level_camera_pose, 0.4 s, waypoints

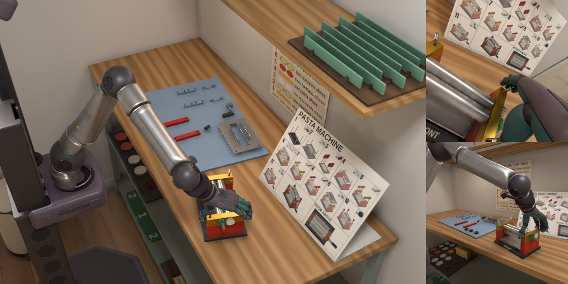R 23 1192 1042, -1 100 2, 99 0 17, 96, tips 15 -25 116, 22 118 117, 4 119 118, -12 119 115, -27 111 97. Base. Camera 1290, -1 65 76, 100 1 0
R506798510499600502599500517096t500500500i500500500m500500500r500500500l500500500 B500500500

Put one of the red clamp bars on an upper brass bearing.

R506794511i500499500l499504497
